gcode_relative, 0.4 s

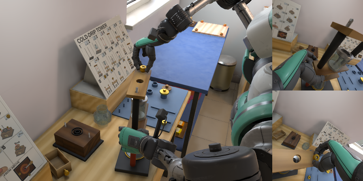R 451 -18 1157, 0 -1 -100, 96 -27 1, 18, tips 16 30 124, 25 62 125, 6 62 125, -10 42 56, -22 42 51. L 419 117 984, 21 -82 -53, -97 -25 0, 35, tips 15 -11 124, 14 -78 125, 6 -45 62, -10 -43 56, -22 -42 51. Base. Camera 186 704 1565, 31 -78 -55, -92 -40 4

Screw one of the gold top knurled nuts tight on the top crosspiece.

T1 G91 G1 X-0.4 Y0.0 Z4.6 A-0.1 B0.0 C3.2 S31.6
T1 M100 (thumb) -0.4 -8.1 0.2
T1 M100 (index) -0.7 9.0 0.2
T1 M100 (middle) 0.2 9.1 0.1
T1 M100 (ring) 0.2 -1.2 3.1
T1 M100 (little) 0.1 -1.5 2.2
T2 G91 G1 X0.0 Y0.0 Z0.0 A0.0 B0.0 C0.0 S19.4
